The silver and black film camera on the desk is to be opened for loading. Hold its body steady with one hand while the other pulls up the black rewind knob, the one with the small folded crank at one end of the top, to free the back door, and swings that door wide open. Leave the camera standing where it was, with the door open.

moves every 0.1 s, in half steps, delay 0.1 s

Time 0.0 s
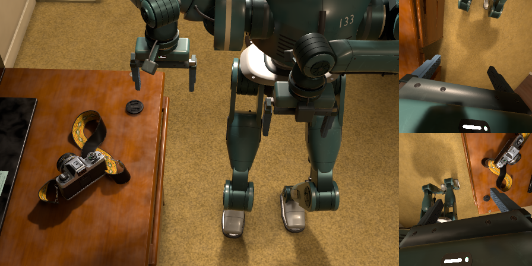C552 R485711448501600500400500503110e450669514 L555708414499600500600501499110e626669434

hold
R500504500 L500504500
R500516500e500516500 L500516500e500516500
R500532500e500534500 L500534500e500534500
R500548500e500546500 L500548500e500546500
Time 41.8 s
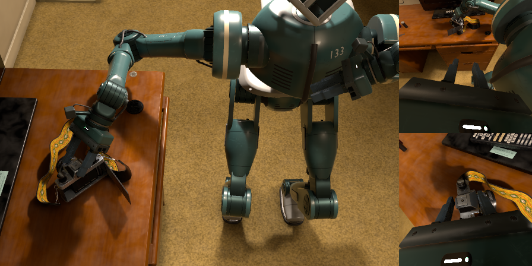C552 R422773436451569447432508573059e454758536 L572720454415553498514525596033e691709455

hold
hold
hold
R500492502
R498474504
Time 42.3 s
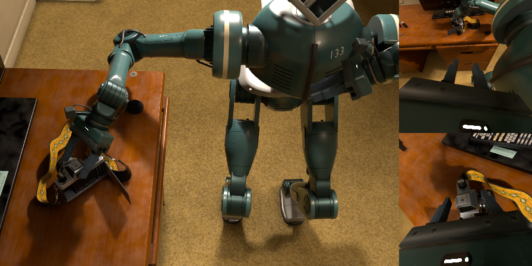C552 R422773436451569447432508573070e454758536 L572720454415553498514525596033e691709455

R506460496504498496500
R519458483509498489500
R532468468517498481460
R544484458523498477460
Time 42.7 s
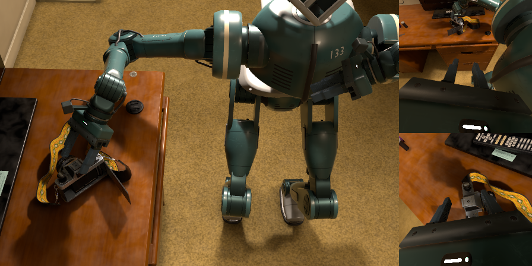C552 R425765434455574450432508573069e451755532 L572720454415553498514525596033e691709455

R549496453525496475460
R551500453523496473460
R553504453522496471460
R556510455523496473462
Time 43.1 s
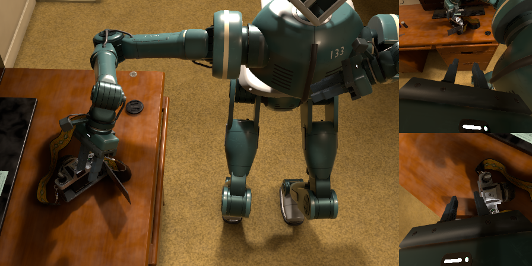C552 R435764424472588462432510573034e443742517 L572720454415553498514525596033e691709455

R552532465519496479500
R545564485509498487500
R548572507
R565550524500500498500
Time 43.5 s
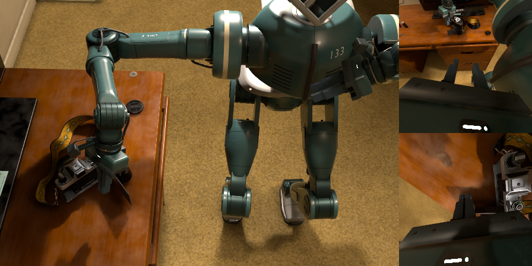C552 R447775419484595472432510573000e441733507 L572720454415553498514525596033e691709455

R580522534
R584508539
R575502554
R558502571
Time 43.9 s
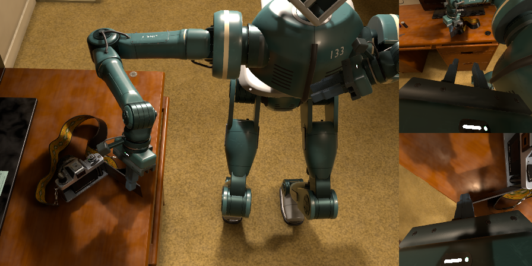C552 R464778427484594471432511573000e442736511 L572720454415553498514525596033e691709455

R536504574
R520504565
R507504550
R504504538
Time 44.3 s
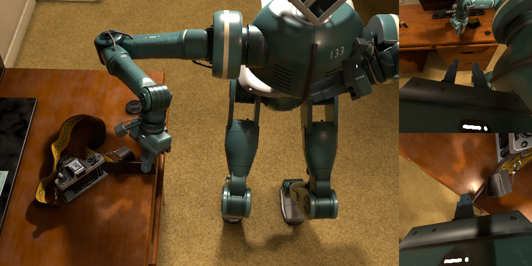C552 R469778440484594471432511573000e444744519 L572720454415553498514525596033e691709455

hold
R500500496
R499498476
R498498464
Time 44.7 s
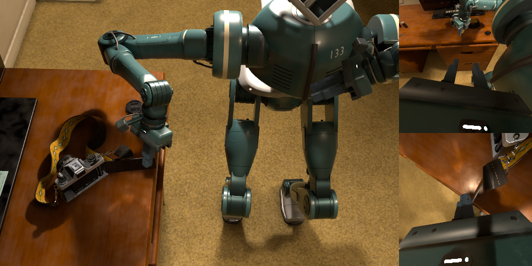C552 R469779442484595471432511573000e445747523 L572720454415553498514525596033e691709455

R494496460
R492496458
R490498461
R488498467
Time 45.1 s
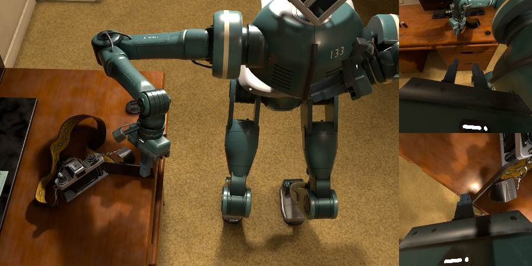C552 R468778434484595472432511573000e443741515 L572720454415553498514525596033e691709455

R489498475
R489498479
R491498482
R493500484
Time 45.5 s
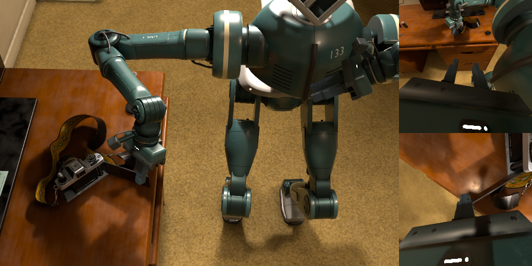C552 R465778428484595471432511573000e442737511 L572720454415553498514525596033e691709455

R493500488
R493500490
R496498494
R498500496
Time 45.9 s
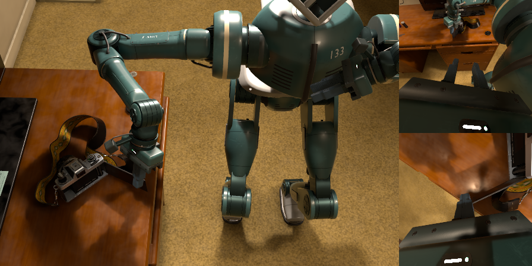C552 R464778426484595471432511573000e441735509 L572720454415553498514525596033e691709455

hold
hold
hold
R496490496
R492478492
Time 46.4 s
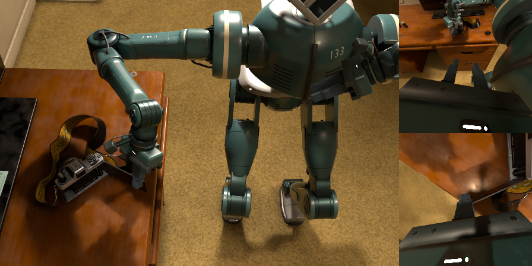C552 R464778426484595471432511573000e441735509 L572720454415553498514525596033e691709455

R487462489
R483450489500500500540
R478428493500500502540
R472412500500500502540
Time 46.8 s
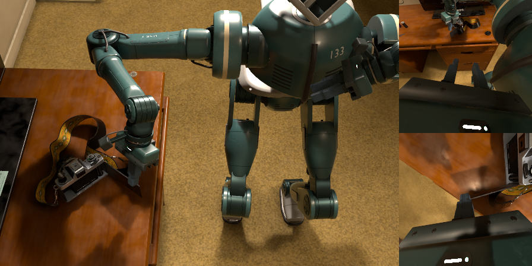C552 R462771424485595471432511572001e441733507 L572720454415553498514525596033e691709455

R470400502500500500540
R472404502500500500540
R482438501500500502538
hold
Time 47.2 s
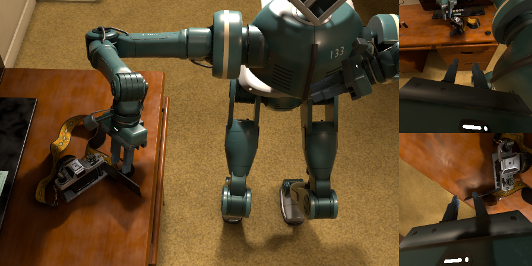C552 R456751423485595471432511572037e441729504 L572720454415553498514525596033e691709455

hold
hold
hold
hold
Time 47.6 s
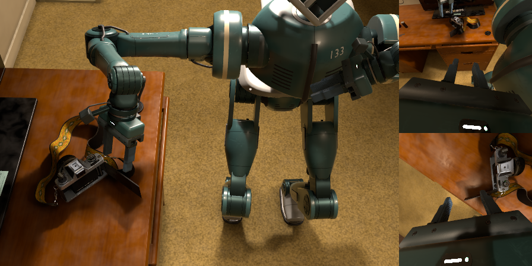C552 R455748424484594471432511572066e441727504 L572720454415553498514525596033e691709455

hold
hold
hold
hold
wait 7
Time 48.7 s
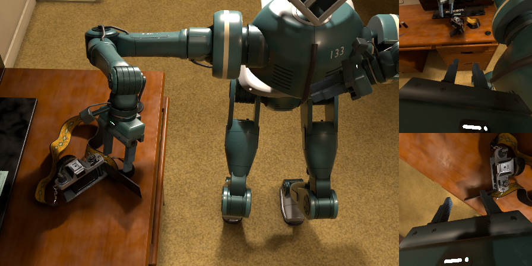C552 R455748423484594471432511572066e441727504 L572720454415553498514525596033e691709455

hold
hold
hold
hold
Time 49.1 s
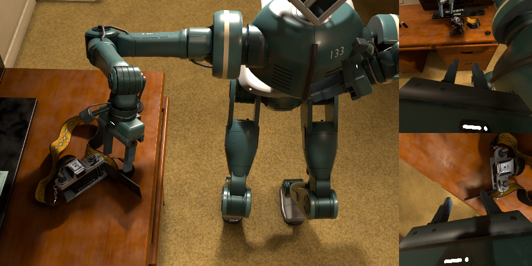C552 R455748423484594471432511572066e441727504 L572720454415553498514525596033e691709455

done
